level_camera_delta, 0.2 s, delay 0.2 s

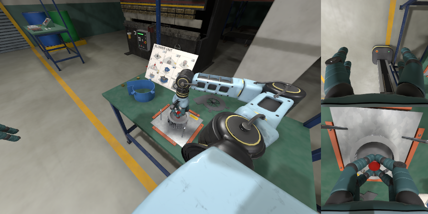R 105 467 405, 0 100 0, -79 0 61, 0, tips 19 -6 131, 19 8 131, -19 6 131, -19 -8 130. L -483 285 114, 0 100 0, 66 0 75, 112, tips 19 66 131, 19 -66 131, -19 -66 131, -19 66 131. Base. Head -49 46. Camera 552, 0 72 70, 100 0 0

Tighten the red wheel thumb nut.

R500501500500600500500t499525483i500462472m500466473r500536475 L500500500 B500500500 E501500
